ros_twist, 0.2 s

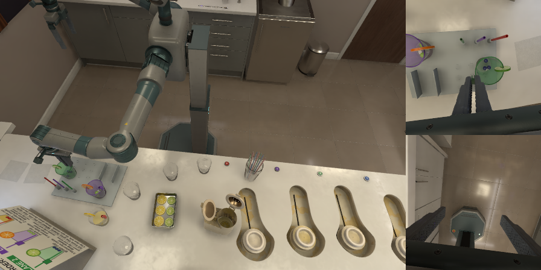R 621 1 396, 0 0 -100, 0 -100 0, 128. L 474 639 147, 7 -1 -100, 100 -2 7, 8. Base. Camera -222 1100 1202, 4 -55 -83, -100 -9 1

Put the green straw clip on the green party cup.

right_twist: {linear: {x: -0.002, y: -0.002, z: 0.001}, angular: {x: 0.00, y: 0.00, z: 0.00}}
right_gripper: {position: 0.128}
left_twist: {linear: {x: 0.018, y: 0.007, z: 0.003}, angular: {x: 0.00, y: -0.04, z: 0.00}}
left_gripper: {position: 0.005}
cmd_vel: {linear: {x: 0.000, y: 0.000}, angular: {z: 0.00}}
